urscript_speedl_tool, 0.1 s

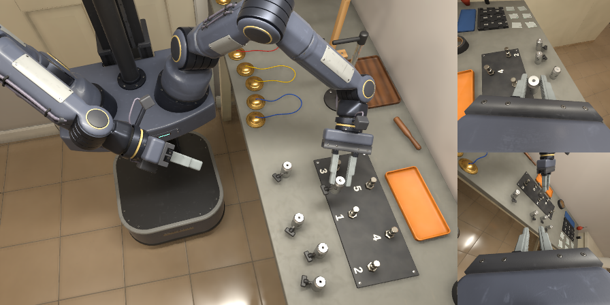R -89 732 384, 81 58 -5, 47 -70 -54, 20. L 259 848 397, -14 57 -81, -99 0 17, 27. Camera 976, -1 87 49, 100 2 0

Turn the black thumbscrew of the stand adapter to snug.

speedl(in_tool([0.061, 0.036, 0.220, -0.17, -0.21, -0.35]), a=5) # right
rq_move(209) # right
speedl(in_tool([0.028, -0.084, 0.027, -0.76, -0.02, 0.51]), a=5) # left
rq_move(255) # left
